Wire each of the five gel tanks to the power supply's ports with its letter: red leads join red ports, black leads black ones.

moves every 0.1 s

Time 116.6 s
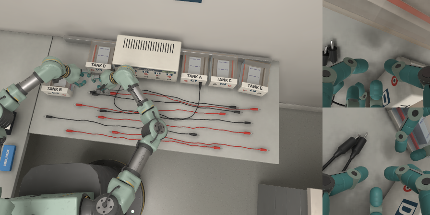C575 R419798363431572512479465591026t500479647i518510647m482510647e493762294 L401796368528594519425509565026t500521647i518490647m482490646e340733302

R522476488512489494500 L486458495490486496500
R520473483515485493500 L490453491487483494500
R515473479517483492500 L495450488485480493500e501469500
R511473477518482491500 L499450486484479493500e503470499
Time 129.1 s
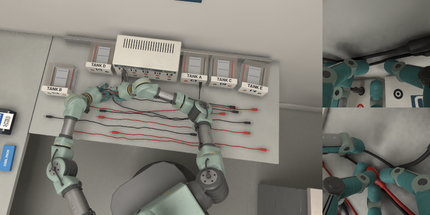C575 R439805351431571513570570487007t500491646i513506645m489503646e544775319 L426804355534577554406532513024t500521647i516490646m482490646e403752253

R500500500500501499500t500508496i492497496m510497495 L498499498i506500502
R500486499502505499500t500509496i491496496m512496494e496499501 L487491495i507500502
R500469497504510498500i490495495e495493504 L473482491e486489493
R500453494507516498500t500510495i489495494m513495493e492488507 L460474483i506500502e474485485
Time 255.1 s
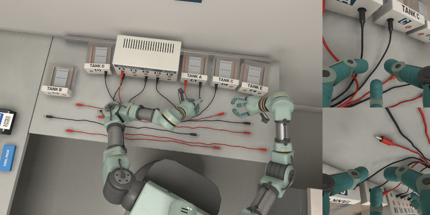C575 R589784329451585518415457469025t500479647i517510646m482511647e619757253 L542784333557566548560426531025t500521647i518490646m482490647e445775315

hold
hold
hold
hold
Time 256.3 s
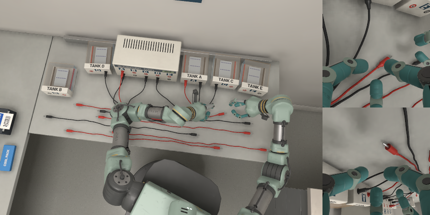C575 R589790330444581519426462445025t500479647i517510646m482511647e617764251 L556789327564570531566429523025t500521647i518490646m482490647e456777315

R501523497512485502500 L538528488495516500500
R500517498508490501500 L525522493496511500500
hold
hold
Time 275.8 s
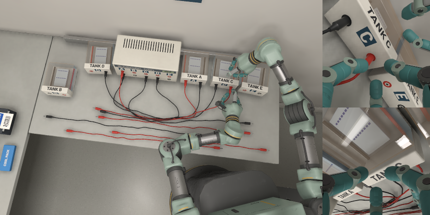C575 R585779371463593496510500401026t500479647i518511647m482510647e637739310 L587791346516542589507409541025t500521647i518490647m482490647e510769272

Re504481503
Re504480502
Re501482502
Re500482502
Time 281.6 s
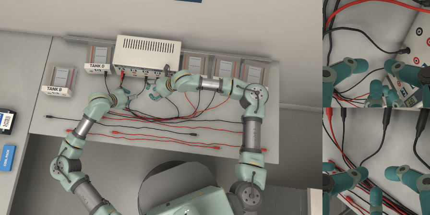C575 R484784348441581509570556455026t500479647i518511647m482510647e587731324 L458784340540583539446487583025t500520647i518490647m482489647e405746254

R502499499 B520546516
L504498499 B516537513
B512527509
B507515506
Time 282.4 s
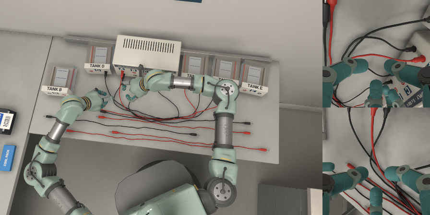C575 R460784347441580506571556458026t500479647i518511647m482510647e563731327 L435783338538583541442487581025t500520647i518490647m482489647e385746250

hold
hold
hold
hold
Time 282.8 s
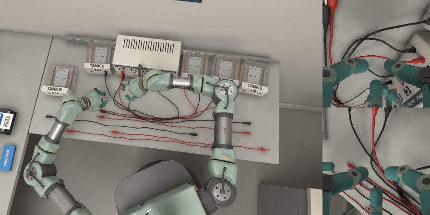C575 R459784346441581506572556458026t500479647i518511647m482510647e563731327 L433784338538583541442487581025t500520647i518490647m482489647e384747249

hold
hold
hold
hold
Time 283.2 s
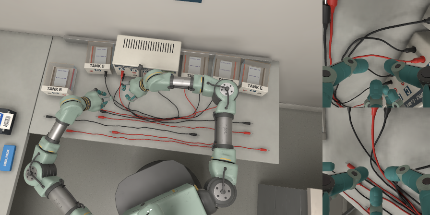C575 R459784346441580506571556458026t500479647i518511647m482510647e563731327 L434784338538583541442487581025t500520647i518490647m482489647e384747249

R488503488504496502500 L489502496495499495500
R475508477507491503500 L477506493490497490500
R462513466510487505500 L464511490486496486500
R454516460512485505500 L456514488484496484500
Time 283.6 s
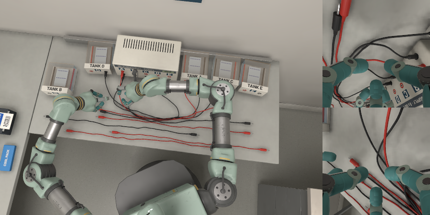C575 R454786342439579506573559465026t500479647i518511647m482510647e559733327 L429785336543583536440497580025t500520647i518490647m482489647e384747248

R451519459513485506500 L454517488483496484500
R451521459513485506500 L455519488483496484500
R457525465511486505500 L464524490484496485500
R465528472510488505500 L475527493486496487500
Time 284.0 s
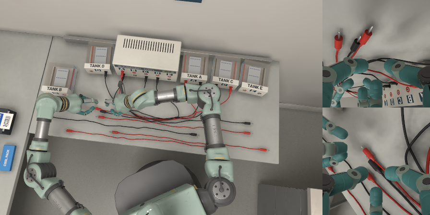C575 R438793329433574506573567487026t500479647i518511647m482510647e549741326 L414792332557579522438524575025t500520647i518490647m482489647e384748248

R477522482 L487522496
R488514491504495502500
L499505498498500498500
L501500498
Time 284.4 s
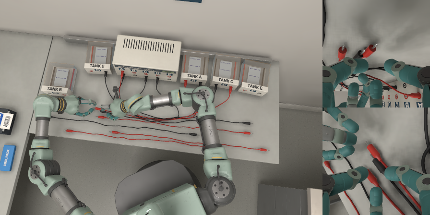C575 R433798326431572506572569494026t500479647i518511647m482510647e544746325 L412797332562576518439532572025t500520647i518490647m482489647e387750251

R501499498
hold
hold
R497505500 L508504501500499501500
R493510500 L515510502500498501500
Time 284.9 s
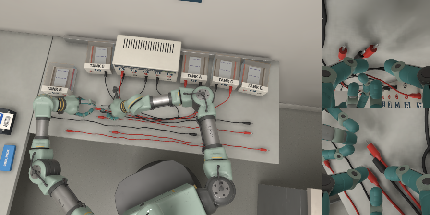C575 R433798326431572505572569495026t500479647i518511647m482510647e544747325 L412797332562576518439532572025t500520647i518490647m482489647e387751251

R490514501 L519514502500497501500
R490514501 L518513502
R491511500 L512511501
R492509500 L507509500
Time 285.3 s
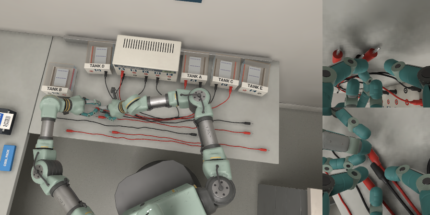C575 R430803326431572505572569495026t500479647i518511647m482510647e540750324 L417802333561577519437532571025t500520647i518490647m482489647e388754251

R493507500 L504508499
R494506499500499501500t500504500i496497500m504498500 L502506499
R496504499t500505500 L502504499
R499503499t500505500i495497500m505497500 L501502499
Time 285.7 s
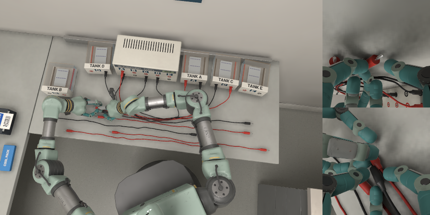C575 R428805327431572505572570495020t500483647i516509647m485509647e538751323 L418804333561577520437532571025t500520647i517490646m482489647e389755251

R500502499500500500500t500505500i495497500m505497500
R501502499t500505500i495497500m505497500
R501502499t500505500i499500500m501500500
hold
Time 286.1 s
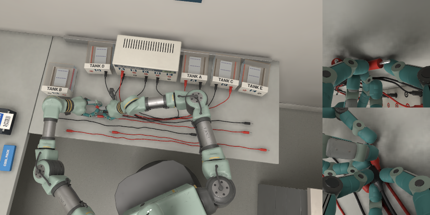C575 R428806327431572505572570495011t500488647i513506647m487506648e538752323 L418805333561577520437532571024t500520647i517490646m482489647e389755251

Rt500505497i492496496m509496496
Rt500509495i486493493m515493493 Li502499501
Rt500512493i482490490m519490489 Li503499501
hold
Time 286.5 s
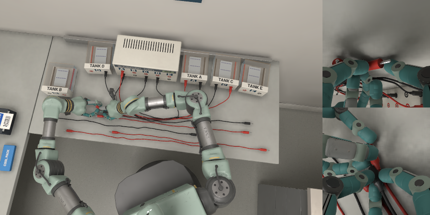C575 R427806326431572505572570495008t500489646i512505647m489505647e538752323 L418805333561577519437532571024t500520647i516490646m482489647e389755251

hold
Li504500502
R502493499501502500500 L497492500
R505479498502506500500 L488477502
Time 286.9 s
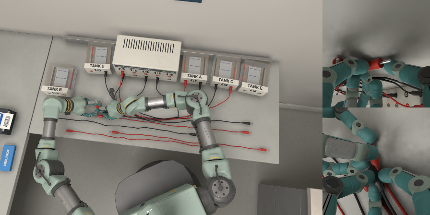C575 R427806326430572505572570495008t500489646i512505647m489504647e538752323 L418804333561577519437532571024t500520647i517490646m482489647e389755251

R514469495504512500500 L487462502i504500501
R527466491505518501500 L499450499i500500499e492473502
R540473489507522501500 L511453496i498500499
R549482489508525502500 L514467495
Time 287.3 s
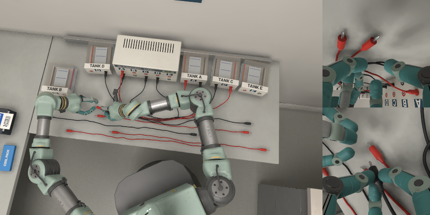C575 R433798325432571518570570488008t500489646i512505647m489504647e543749324 L416793333561577520437532571026t500520647i519490647m482489647e386749251

R553489493508526502500 L510482497
R555494498508527503500
R555496503508527503500
R555496506508527502500
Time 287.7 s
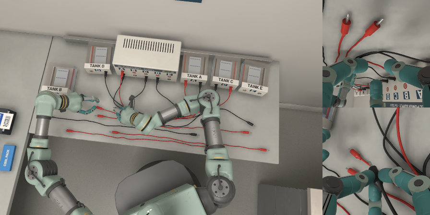C575 R450795325439567542564573475008t500489646i512505647m489504647e552754324 L418789333561577520437532571025t500520647i518490647m482489647e385747251

R554496508508527502500e520521492
R554497510509527502500e518522491
R554498511509527502500
R554498514509527501500
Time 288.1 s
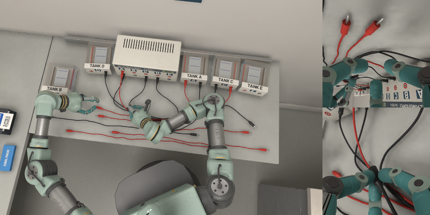C575 R466795328452562562554577465008t500489646i512505647m489504647e558760321 L418789333561577520437532571025t500520647i518490647m482489647e385746251

R553497516508527501500
R552497517508527501500
R551498519508527501500
R550498521509527501500
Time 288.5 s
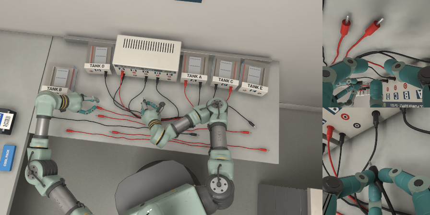C575 R482794334471556578542581458008t500489646i512505647m489504647e563767318 L418789333561577520437532571025t500520647i518490647m482489647e385746251

R548498524509526501500
R547498527509526501500
R545500530509527501500
R543505533508527501500
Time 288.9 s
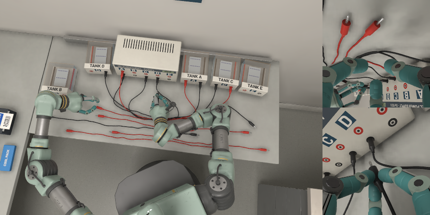C575 R497794343493548587529585456008t500489646i512505647m489504647e567774313 L418789333561577520437532571025t500520647i518490647m482489647e385746251

R537512534508526501500
R527520533507523501500
R518522527506517501500
R509516517504511501500
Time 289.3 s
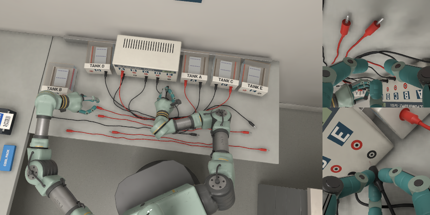C575 R507799353515541590516589457008t500489646i512505647m489504647e568778310 L418789333561577520437532571025t500520647i518490647m482489647e385746251

hold
R502502502501502500500
hold
hold
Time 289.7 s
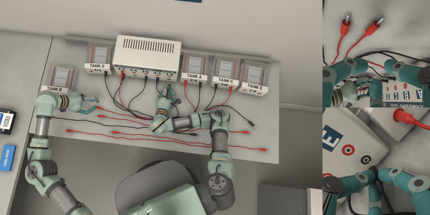C575 R508801356519540590514589457008t500489646i512505647m489504647e567779310 L418789333561577520437532571025t500520647i518490647m482489647e385746251

hold
R501497502497496501500
R502496504494493501500e513472515
R502495506491490502500
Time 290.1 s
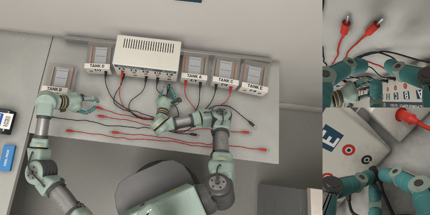C575 R508801356516542589515589456008t500489646i512505647m489504647e568776311 L418789333561577520437532571025t500520647i518490647m482489647e385746251

R502495506490489502500
R502497506492491502500
R502497506
R502498506
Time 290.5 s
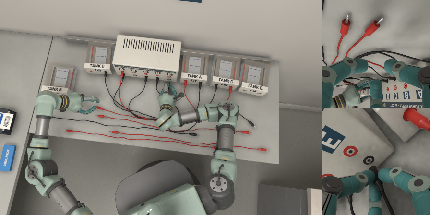C575 R508801359506550587518585450008t500489646i512505647m489504647e574767315 L418789333561577520437532571025t500520647i518490647m482489647e385746251

R501498507
R501499507
R501498507
R501498507
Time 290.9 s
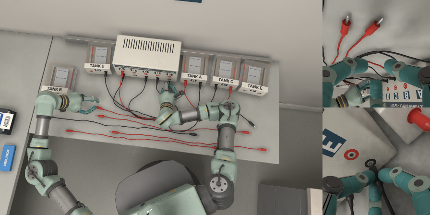C575 R508801360506550586519584449007t500490646i512505647m489505647e575765316 L418789333561577520437532571025t500520647i518490647m482489647e385746251

R502498507
R502498507
hold
hold
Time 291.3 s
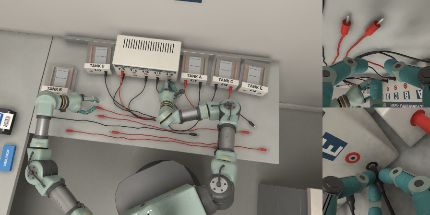C575 R509801362506550586518584449007t500490646i511506647m489504647e575764316 L418789333561577520437532571025t500520647i518490647m482489647e386746251

hold
hold
R501499501t500505498i492495496m509496496
Rt500500499i499500500m501500500
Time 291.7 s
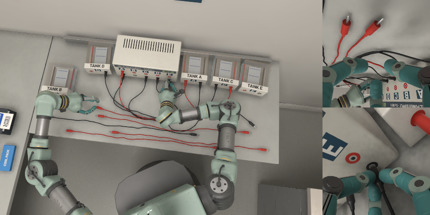C575 R509801362506550586518584449008t500490646i512507647m488504647e575764316 L418789333561577520437532571025t500520647i518490647m482489647e386746251

R501499500t500498500i501501500m499501500
R501499498501501500500t500497500i502501500m498501500
R500498494503504500500t500496500i503501499m497502499
R498497489506507499500t500501500i499499499m501500499
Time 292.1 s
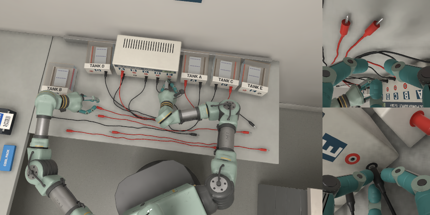C575 R509801362507550587518585450013t500487645i514508647m486506647e575765316 L418789333561577520437532571025t500520647i518490647m482489647e386746251

R497497486509510499500m502499500
R497498485510511499500t500501501i497498500m506499499
R498499488508509499500t500502501i496498500
Rm504500500
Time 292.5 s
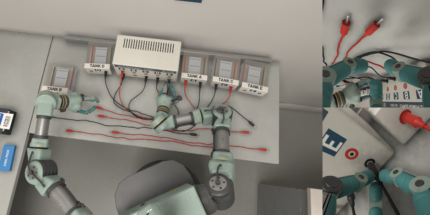C575 R508800358517541590514589456007t500489646i511506646m490505646e569774313 L418789333561577520437532571025t500520647i518490647m482489647e385746251

Rt500503499i496498498m505498498
R500499499t500509495i488493493m514493492
R501498502t500502499i497498499m504498498
R501498504t500506497i491496495m509495494
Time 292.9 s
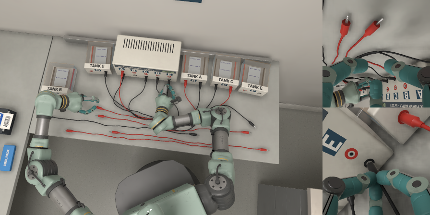C575 R508800358518540590513589457000t500492645i508504645m493504646e567776312 L418789333561577520437532571025t500520647i518490647m482489647e385746251

R502497507t500511494i485492491m515492490
R504497510i486492491
R505497512t500506497i491495495m510494494
R505497514t500501500i496497498m505497498
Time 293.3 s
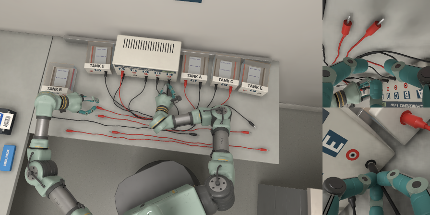C575 R508800359517541590513589457000t500494644i507505645m494504645e568774313 L418788332561577520437532571025t500520647i518490647m482489647e386746251

R505498514i496497498
R505498513
Rt500502499
hold
hold
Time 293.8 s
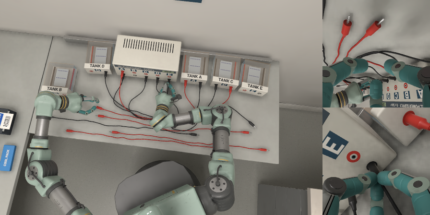C575 R508800360517541589513589456001t500494645i508505645m493505645e568773314 L418789333561577520437532571025t500520647i518490647m482489647e386746251

R503498503501500500500m505496497
R500498497500500500500t500498500i499498499m501498499
R500498493t500491501i505502500m495502500
R497495489500499500500t500487501i509505501m490505501
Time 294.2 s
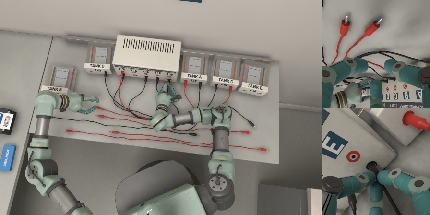C575 R508800360517541589513589456004t500491645i509505645m492505645e568773313 L418789333561577519437532571025t500520647i518490647m482489647e386746251

R489486483499495500500t500489501i510505501m490506501e494501501 L499498498500498500500
R478476479497490500500i507504502m493504501 L496499498501497500500
R463474477494484500500i503502501 L493500498501496500500
R451479476492479500500 L492501500501496500500
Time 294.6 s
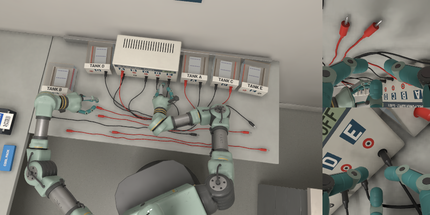C575 R501794354508545589518587455025t500480646i518510647m482511646e566774314 L417789333560577522435532569025t500520647i518490647m482489647e385747250

R443487476491476500500 L491502501500496500500
R439492476490475500500 L490503501500496500500
R438495477490474500500 L489504501500496500500
R437496477490474500500 L489504501500496500500
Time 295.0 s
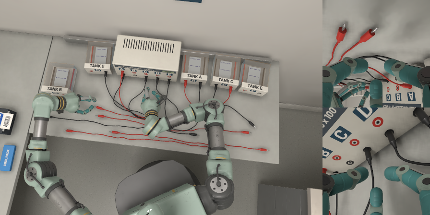C575 R482793347486553583531582452026t500480646i518511647m482511646e558767318 L413790334560577524432532566025t500520647i518490647m482489647e384747249

R437497477490473500500 L490506501500496500500
R436496477490473501500 L491507501500496500500
R437497477490473501500 L492508501500496500500
R436496477490473501500 L493507502500496500500
